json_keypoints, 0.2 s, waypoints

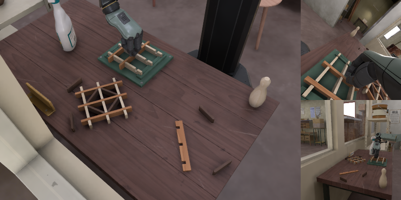R 542 -182 64, 10 3 -99, 12 99 4, 0, tips 19 46 149, 31 62 150, 8 62 150, -13 49 80. Base. Camera 1151 296 777, -50 -33 -80, -52 85 -2
{"arm": {"points": [530.5, -185.0, 183.5, 541.1, -191.7, 63.7, 543.6, -171.9, 64.5], "thumb": [19.3, 46.5, 148.9], "index": [31.0, 61.9, 150.0], "middle": [8.1, 62.5, 150.1], "ring": [-13.4, 48.5, 79.9]}, "base": [0.0, 0.0, 0.000]}

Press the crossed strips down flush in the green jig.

{"arm": {"points": [534.5, -185.0, 170.4, 537.7, -191.2, 50.2, 540.4, -171.4, 50.9], "thumb": [20.9, 62.5, 144.1], "index": [29.0, 54.7, 147.5], "middle": [7.1, 55.3, 146.6], "ring": [-13.4, 48.5, 76.3]}, "base": [-0.5, 0.0, 0.000]}
